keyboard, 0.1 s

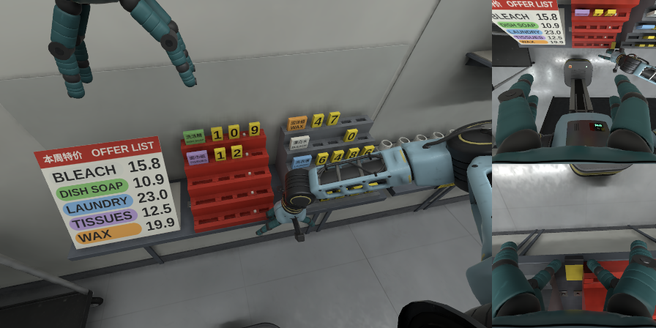R 119 628 305, -2 100 9, -99 0 -16, 112, tips 18 -84 121, 19 84 122, -19 29 131, -19 -29 131. L -140 131 265, 0 100 0, 98 0 20, 112, tips 19 66 131, 19 -66 131, -19 -66 131, -19 66 131. Base. Head -11 49. Camera 1450, 0 75 66, 100 0 0

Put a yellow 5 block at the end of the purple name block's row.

R> f2
